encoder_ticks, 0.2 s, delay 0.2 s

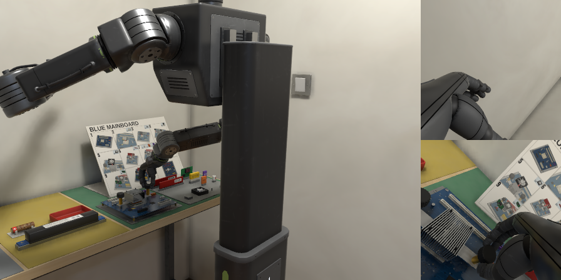R joints 19 29 -67 99 -8 -67 73, 423 -83 876, 2 -2 -100, 100 -1 2, 23, tips 10 21 104, 20 56 105, 5 58 106, -9 36 47, -18 35 43. L joints 53 45 -63 90 17 28 134, 583 74 1306, -12 -98 17, -96 7 -27, 81, tips 13 10 103, 18 -89 104, 3 -89 105, -11 -90 102, -24 -88 86. Torso joints 923. Base. Camera -622 763 1330, 64 -74 -21, -75 -66 2
2269,2380,1282,3177,1956,1287,2881,23,10,21,104,20,56,105,5,58,106,-9,36,47,-18,35,43,2655,2561,1336,3068,2244,2363,3573,81,13,10,103,18,-89,104,3,-89,105,-11,-90,102,-24,-88,86,923,0,0,2048

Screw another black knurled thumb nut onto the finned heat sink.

2276,2363,1284,3163,1964,1290,2879,26,10,20,104,20,56,105,5,58,106,-9,36,47,-18,34,43,2655,2560,1336,3067,2244,2363,3573,81,13,10,103,18,-89,104,3,-89,105,-11,-90,102,-24,-88,86,923,0,0,2048
